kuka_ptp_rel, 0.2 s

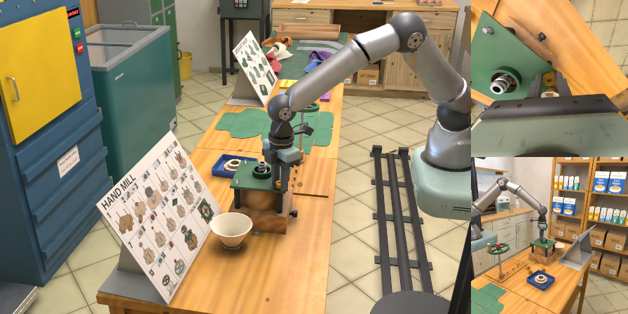R joints -44 39 -19 88 14 55 155, 533 300 158, 0 1 -100, -72 69 0, 28. Torso joints 576. Base. Camera 382 1473 851, 20 -87 -46, -98 -22 -2

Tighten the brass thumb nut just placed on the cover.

PTP_REL {A1 -0.26, A2 0.09, A3 -0.29, A4 -0.08, A5 0.00, A6 0.04, A7 1.25}
GRIP(0.2)
